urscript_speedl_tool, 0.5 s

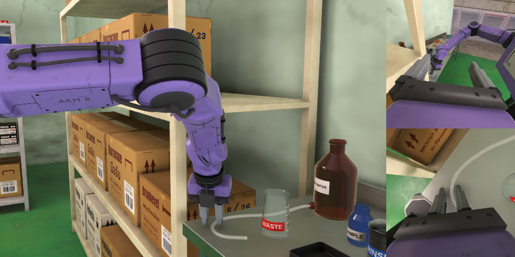R 46 356 843, 8 93 35, 97 0 -23, 25. L -228 39 972, 67 7 -74, -75 6 -66, 94. Camera 373, 0 15 99, 100 0 0

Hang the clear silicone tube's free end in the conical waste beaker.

speedl(in_tool([-0.001, 0.000, 0.003, 0.00, 0.00, 0.00]), a=5) # right
rq_move(219) # right
speedl(in_tool([0.000, 0.000, 0.000, 0.00, 0.00, 0.00]), a=5) # left
rq_move(0) # left
